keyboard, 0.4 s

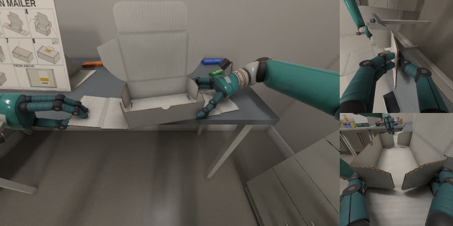R 70 231 301, -93 32 -20, -20 1 98, 126, tips 0 -80 143, 12 85 140, -12 80 143. L -241 220 211, 82 44 35, -44 89 -9, 0, tips 0 7 145, 12 -10 147, -12 -10 146. Base. Head 0 45. Camera 1018, 0 71 71, 100 0 0

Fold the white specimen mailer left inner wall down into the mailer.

L> d2 r5 w1 k1 j2 x1 thumb 0 -3 -1 index 0 2 -1 middle 0 2 -1
